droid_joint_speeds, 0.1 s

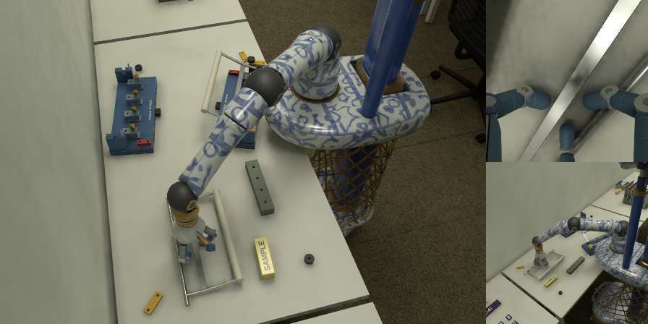R joints -45 71 -14 56 17 55 30, 541 382 3, 0 0 -100, 100 0 0, 39, tips 0 -28 132, 24 14 132, -24 14 132. Torso joints 573. Base. Camera 549 1009 1158, -15 -60 -78, -97 24 0

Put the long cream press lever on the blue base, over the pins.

[0.01, 0.03, 0.00, -0.03, 0.00, 0.00, 0.00, 0.72, 0.000, 0.000, 0.000, 0.000, 0.000, 0.000, 0.000, 0.000, 0.000, 0.000, 0.000, 0.000, 0.00]
